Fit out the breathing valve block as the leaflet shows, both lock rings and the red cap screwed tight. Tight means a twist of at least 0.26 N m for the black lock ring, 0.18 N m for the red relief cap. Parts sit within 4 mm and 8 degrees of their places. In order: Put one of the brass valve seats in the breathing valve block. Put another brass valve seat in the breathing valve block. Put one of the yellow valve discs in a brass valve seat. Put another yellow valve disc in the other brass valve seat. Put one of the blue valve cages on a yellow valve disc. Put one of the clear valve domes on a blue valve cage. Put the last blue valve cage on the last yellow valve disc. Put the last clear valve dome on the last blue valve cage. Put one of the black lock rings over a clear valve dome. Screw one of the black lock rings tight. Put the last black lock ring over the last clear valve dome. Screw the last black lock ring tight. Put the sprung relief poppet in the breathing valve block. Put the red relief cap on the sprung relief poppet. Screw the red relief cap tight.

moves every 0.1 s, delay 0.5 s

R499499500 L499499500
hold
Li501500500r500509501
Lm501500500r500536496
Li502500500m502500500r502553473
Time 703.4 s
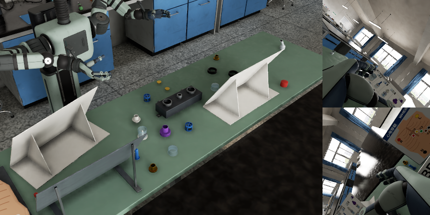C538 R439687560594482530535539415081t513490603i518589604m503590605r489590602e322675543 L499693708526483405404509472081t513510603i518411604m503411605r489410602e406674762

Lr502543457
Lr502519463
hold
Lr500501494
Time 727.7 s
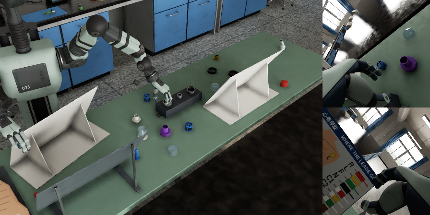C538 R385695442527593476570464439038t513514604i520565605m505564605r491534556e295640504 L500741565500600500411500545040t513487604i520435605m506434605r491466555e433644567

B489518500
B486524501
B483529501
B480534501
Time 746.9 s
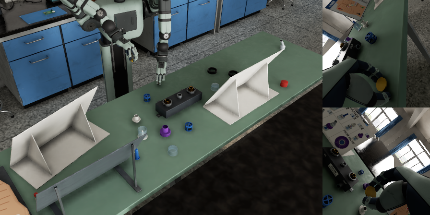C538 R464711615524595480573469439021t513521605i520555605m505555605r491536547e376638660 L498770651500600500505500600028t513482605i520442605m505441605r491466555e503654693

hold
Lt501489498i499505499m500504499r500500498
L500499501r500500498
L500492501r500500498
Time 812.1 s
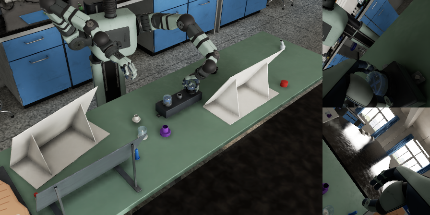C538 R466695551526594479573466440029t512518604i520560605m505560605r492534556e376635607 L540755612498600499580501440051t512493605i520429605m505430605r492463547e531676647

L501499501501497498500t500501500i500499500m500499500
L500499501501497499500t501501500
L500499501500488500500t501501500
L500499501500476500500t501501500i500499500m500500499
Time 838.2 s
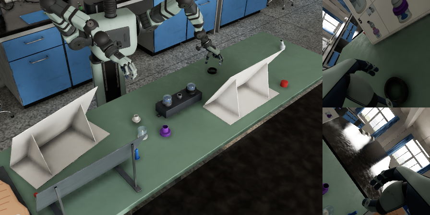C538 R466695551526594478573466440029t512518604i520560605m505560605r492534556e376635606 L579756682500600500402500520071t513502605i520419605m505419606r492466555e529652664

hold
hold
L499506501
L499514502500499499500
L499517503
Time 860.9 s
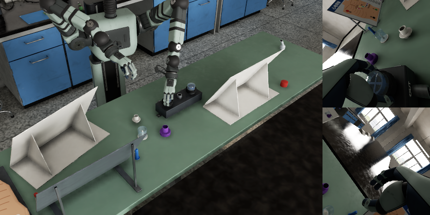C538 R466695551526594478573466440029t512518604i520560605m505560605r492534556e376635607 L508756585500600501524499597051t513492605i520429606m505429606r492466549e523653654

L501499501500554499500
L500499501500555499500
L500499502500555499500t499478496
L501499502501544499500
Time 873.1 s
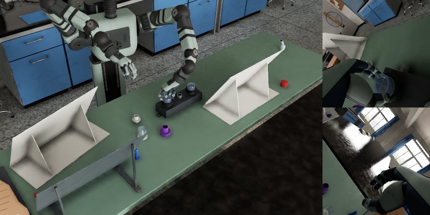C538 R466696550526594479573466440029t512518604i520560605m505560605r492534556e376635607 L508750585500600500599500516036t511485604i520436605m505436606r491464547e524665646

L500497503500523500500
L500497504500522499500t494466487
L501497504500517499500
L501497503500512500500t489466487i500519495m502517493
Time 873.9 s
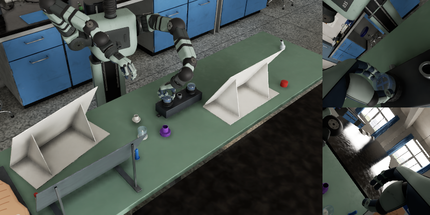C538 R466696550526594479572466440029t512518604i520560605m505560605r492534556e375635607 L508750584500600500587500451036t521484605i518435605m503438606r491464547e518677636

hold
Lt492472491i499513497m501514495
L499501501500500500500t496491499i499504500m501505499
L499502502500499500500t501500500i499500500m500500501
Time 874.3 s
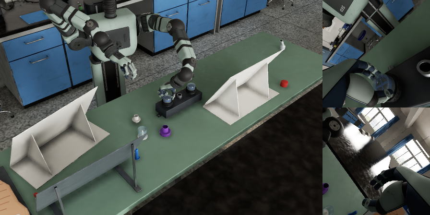C538 R466695551526594478573466440029t512518604i520560605m505560605r492534556e376635607 L508750584499600500586500449036t519484604i520436605m504437605r491464547e518678635

L500502502t500501500i500499500m500499500
L500502502
Lt499500500i500499500m500499500
L500500502500497499500t499502500i500497500m500497500
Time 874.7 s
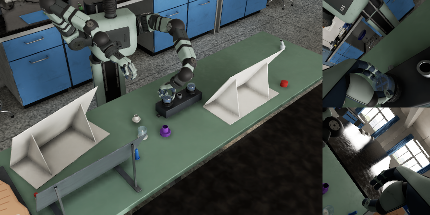C538 R466695551526594479573466440029t512518604i520560605m505560605r492534556e376635607 L508750584500600500586500449036t519484605i520436605m504437605r491464547e518678635

L500500502500482500500t497507500i500493500m501493500r500501502
L499499502500466500500t495510499i500491500m501491499r500501504
L500499502500458500500t495510500i500490500m501490500r500501504
L500499501500459501500t496506500m501494500r500501505
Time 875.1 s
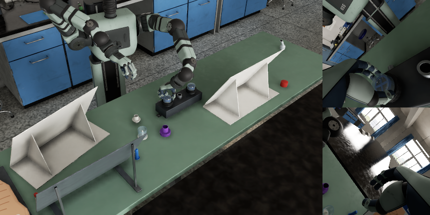C538 R466695551526594478572466440029t512518604i520560605m505560605r492534556e376635607 L508751585499600500587500450040t520486605i520434605m504435606r491464547e518678635

L500501501500470501500i500498500m501498500r500501504
L499504501499481500500i500501500r500501504
L499507500499486500500t499500500i500502500
L500507500500488500500t499498500i500501500m500501500
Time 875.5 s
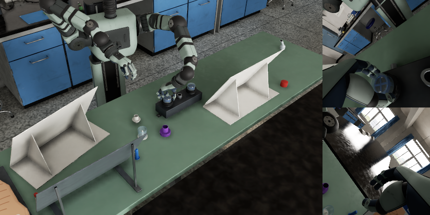C538 R466696551526594479573466440029t512518604i520560605m505560605r492534556e376635607 L508751585500600500599500484056t516494604i520425606m504427605r491465550e522669641

L500506501500493500500t499495500i500504500m500505500
L500504502t500491500i500507500m500508500
Lt500490500i500509500m500510500
L499500501500500500500t500499500i500510500m500501500
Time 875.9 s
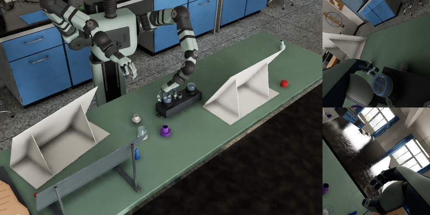C538 R466695551526594478572466440029t512518604i520560605m505560605r492534556e376635607 L508752585500600500597500523064t514499605i520421606m505423605r491466554e524664646

Lt500488499i499505500m500506499r500500499
Lt502474496i499510499m500512497r500500497
Lt503462491i498515498m500517496
Lt503464491i498516498r500500498
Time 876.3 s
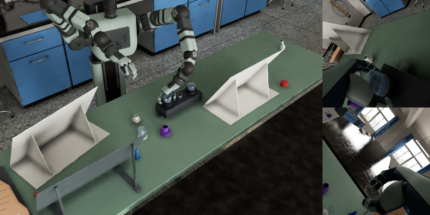C538 R466695551526594479573466440029t512518604i520560605m505560605r492534556e376635607 L508755585500600500594500534054t513493605i520427605m505428606r491466556e524664646

L499500501500501500500t503463490i498519497m499519495r500500498
L499500501500506500500r500500498
L499499501500512500500r500500498
L499500501500515500500r500500498
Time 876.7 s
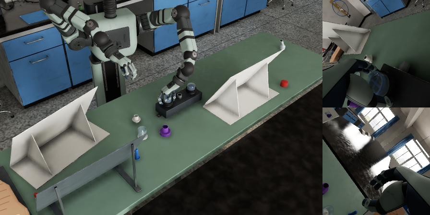C538 R466695551526594479572466440029t512518604i520560605m505560605r492534556e376635607 L508755585500600500594500534052t512493604i520429605m505429605r491466554e524664646

L499500502500515500500
L499500503500515500500t497463490r500499498
L499500503500515500500
L499500503500512500500t492464490m503517496r500499498
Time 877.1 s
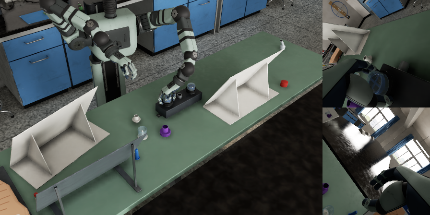C538 R466695551526594478573466440029t512518604i520560605m505560605r492534556e376635607 L508755585500600500596500528050t514491605i519428605m504429605r491466551e524666645

L500499502500499500500t489464490
Lt486464489i501520497r500499499
hold
Lt486464489r500499499
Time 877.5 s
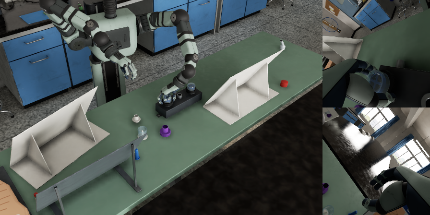C538 R466696550526594479573466440029t512518604i520560605m505560605r492534556e376635607 L508755584500600500600500510049t520491605i518428605m502431605r491466549e523669643

hold
Lt490467491i501517498m503515496
L500499502500501500500t495487499i501507500m502506499
L499499502500500500500t501500500i499500500m500500501r500500501
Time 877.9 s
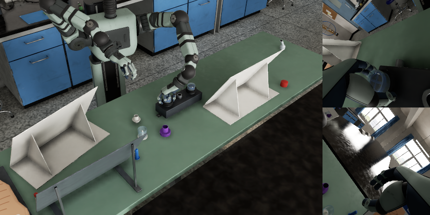C538 R466695551526594479572466440029t512518604i520560605m505560605r492534556e376635607 L508755584500600500600500508049t521491605i518428605m502431605r491465547e523669642

L499499502500500500500t500501500i499500500m500499500
Li500499500
L500493502t499500500i500499500
L500485501t499501500i500498500m500498500
L500475501499500500500t498506500i500495500m501495500r500501501
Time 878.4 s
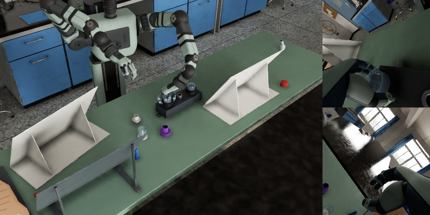C538 R466695551526594479572466440029t512518604i520560605m505560605r492534556e376635607 L508755584500600500600500509050t521491605i519428605m502430605r491464546e523669642

L499466502499499501500t495509500i501492500m502491500r500501504
L499460502499495505500t494507500i501493500r500501504
L500459502499490509500t494499500i501502500m503501500r501501507
L501463503498487512500t496495500i501505500m502504500
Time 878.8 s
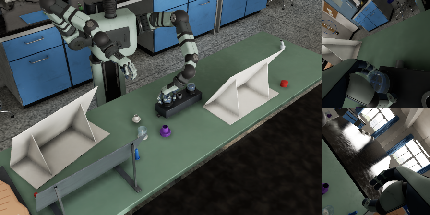C538 R466695551526594479573466440029t512518604i520560605m505560605r492534556e376635607 L508754584500600500600500509054t521493605i519426605m502428606r491464547e523668643

L500467503497486513500m501505500r500501503
L499469503496486512500t499496500i500505500m500504500
L498469504496486510500t500498500i500502500m500501499
L497469504497485508500t500488500i500506500m500506499r500500499
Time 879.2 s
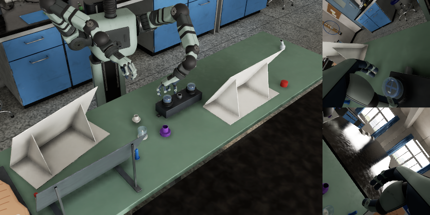C538 R466695551526594479572466440029t512518604i520560605m505560605r492534556e376635607 L508740584497600499599503512069t517501605i519418605m503421606r491465551e524662648

L495469504497483506500t500499500i500502500m500501500r500499500
L494468505498482504500t500495500i500504500m500503500
L494468505499482501500t500504499i500499500m500498500r500500501
L493469505500482500500t500503500i500499500m500499500
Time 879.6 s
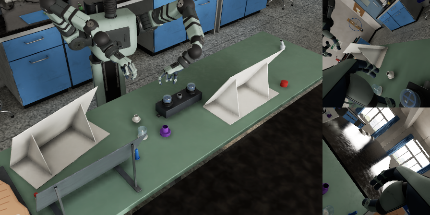C538 R466695551526594479573466440029t512518604i520560605m505560605r492534556e376635607 L507724585479597491591523535058t513496605i520425605m505426606r492466555e533657663

L492469505500482500500i500499500e489481526
L492469505500482500500
L491470506500482500500
L489470507501482499500
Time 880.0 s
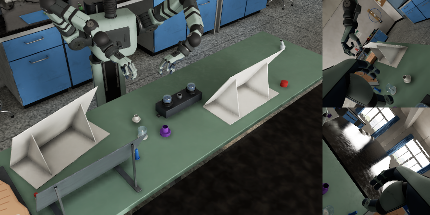C538 R466695551526594479573466440029t512518604i520560605m505560605r492534556e376635607 L506712586474595482579531553050t513491605i520428605m505429605r491466555e533651673

L487469507502482499500
L485468508502482499500e484488519
L482468510502482499500e501500518
L476475515501482500500e508506513
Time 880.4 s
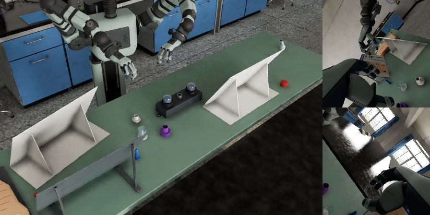C538 R466695551526594479573466440029t512518604i520560605m505560605r492534556e376635607 L503698588480595475561531573054t512494605i520428605m505428605r492466556e527642685

L471485519500482500500e504504507
L478502515499486500500e505503499
L488517508499491500500e510506492
L496516503499496500500e508505492
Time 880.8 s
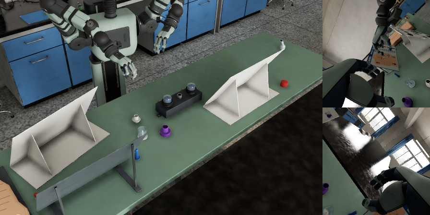C538 R466695551526594479572466440029t512518604i520560605m505560605r492534556e376635606 L498684590489596473538529588054t512494605i520428605m505428605r492466556e519634695

L499507501e503502496
Le500500498
hold
hold
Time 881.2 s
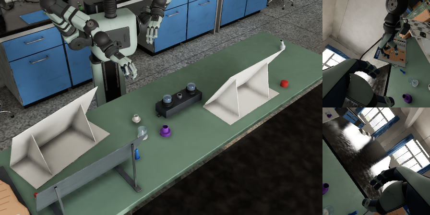C538 R466695551526594478573466440029t512518604i520560605m505560605r492534556e376635606 L488679596496596471515529595054t513494605i520428605m505428605r492466556e521636699

hold
B500499500
B501495501
B501489504
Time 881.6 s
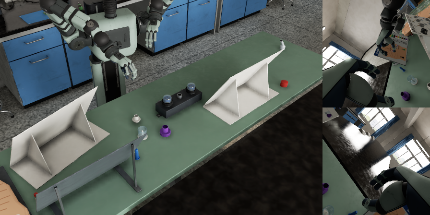C538 R466696551526594479573466440029t512518604i520560605m505560605r492534556e376635606 L487683597497596470511530595054t513494605i520428605m505428605r492466556e523637697

B502482506
B503475508
B504468509
B504462511
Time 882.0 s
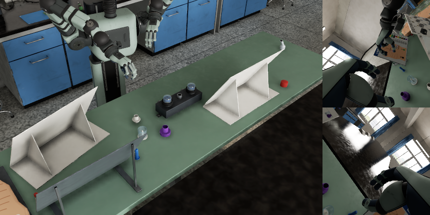C538 R466695551526594478573466440029t512518604i520560605m505560605r492534556e375635606 L487683597497596471511530595054t513494605i520428605m505428605r492466556e523637697

B505457513
B506453515
B506448517
B507444518
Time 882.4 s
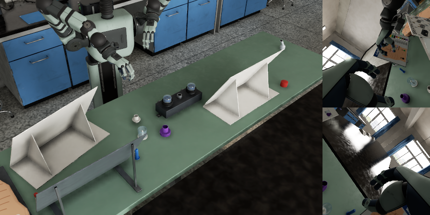C538 R463695547526594479574466441029t512518604i520560605m505560605r492534556e371635601 L483683594497595470510530595054t513494605i520428605m505428605r492466556e517637694

B508440518
B508437519
B508435520
B508434521
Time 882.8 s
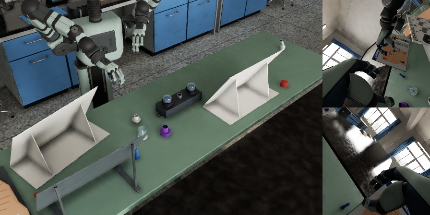C538 R453695538527594480576466444029t512518604i520560605m505560605r492534556e359635588 L470683585499596470506530595054t513494605i520428605m505428605r492466556e501637687

B508432521
B509432521
B509433521
B508434521
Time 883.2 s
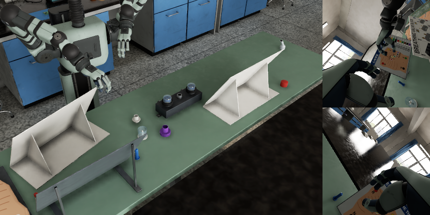C538 R440695524528594482579466449029t512518604i520560605m505560605r492534556e343635569 L455683572500596470501530596054t513494605i520428605m505428605r492466556e479637676

B508435520
B508438520
B507441519
B507445517
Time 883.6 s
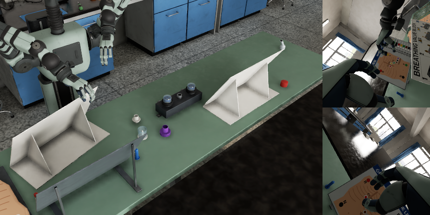C538 R425695507529594483582466454029t512518604i520560605m505560605r492534556e327635546 L437683557502596470494530595054t513494605i520428605m505428605r492466556e455637662

B506449515
B506454514
B505459513
B504464512
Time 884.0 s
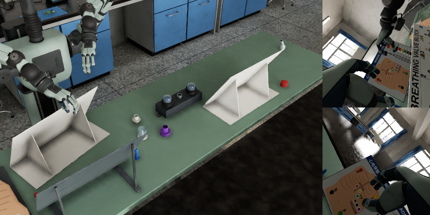C538 R412695488531594486585466460029t512518604i520560605m505560605r492534556e309635518 L420683538505596471488529595054t513494605i520428605m505428605r492466556e429637643

B503470509
B503477507
B502484505
B501490503
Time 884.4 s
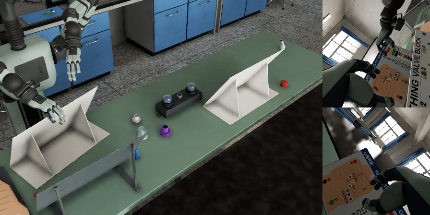C538 R404696476531594487587466463029t512518604i520560605m505560605r492534556e302635504 L410683526506596471484529594054t513494605i520428605m505428605r492466556e417637633

hold
hold
R499501501
R494511496500497501500
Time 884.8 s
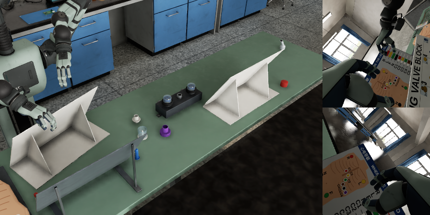C538 R399695468532594488588466466029t512518604i520560605m505560605r492534556e296635492 L404683518507596471481529594054t513494605i520428605m505428605r492466556e407637625

R486522489501493502500
R475523480501488503500
R467520474501484502500
R468523475500483500500
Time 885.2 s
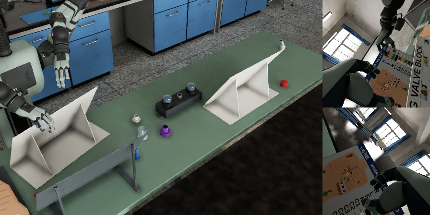C538 R398695466531594488588466466029t512518604i520560605m505560605r492534556e295635490 L403683517507596471480529594054t513494605i520428605m505428605r492466556e405637624

R473528480500482498500
R480533485500482499500
R486537489500483501500
R491538493500483504500
